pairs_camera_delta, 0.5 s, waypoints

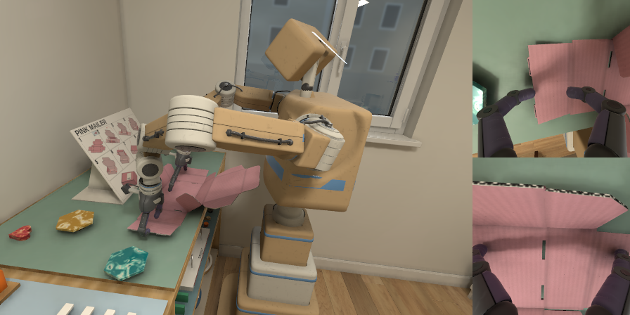R -263 107 1080, -26 89 38, 12 -37 92, 126, tips 0 -102 126, 0 103 128. L -262 211 748, -15 84 52, 14 -51 85, 46, tips 0 31 130, 0 -32 132. Base. Camera 530, 8 -92 -37

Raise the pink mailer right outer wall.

R: position x=+1 y=+10 z=+6 rotation rx=+1.8 ry=+0.5 rz=-0.3 thumb thumb_x=+0 thumb_y=+1 thumb_z=+1 index index_x=+0 index_y=-5 index_z=+4 | L: position x=+3 y=-22 z=+7 rotation rx=+0.6 ry=+0.4 rz=+0.0 grip=-19 thumb thumb_x=+0 thumb_y=-1 thumb_z=+0 index index_x=+0 index_y=+19 index_z=-8 | base forward=+0 left=+0 turn_left=+0.0
